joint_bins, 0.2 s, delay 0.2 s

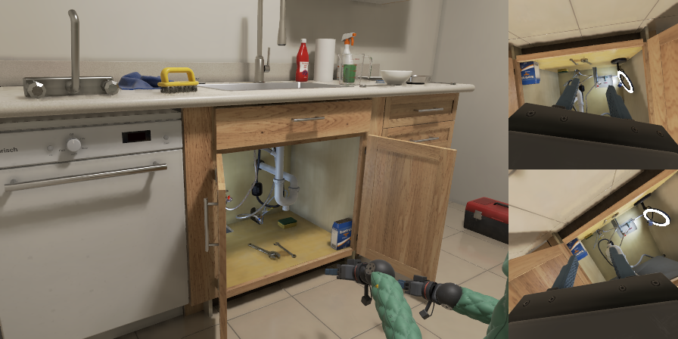R joints -13 12 -14 105 -30 -18 60, 666 -193 97, 96 8 -26, 1 94 33, 58. L joints 1 10 -28 109 -26 -52 19, 726 76 191, 89 0 -45, 15 94 31, 50. Torso joints 283. Base. Camera -114 932 906, 82 -50 -28, -52 -85 1

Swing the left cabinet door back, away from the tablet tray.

128 128 128 128 128 128 128 135 128 128 128 128 128 128 128 117 128 128 128 128
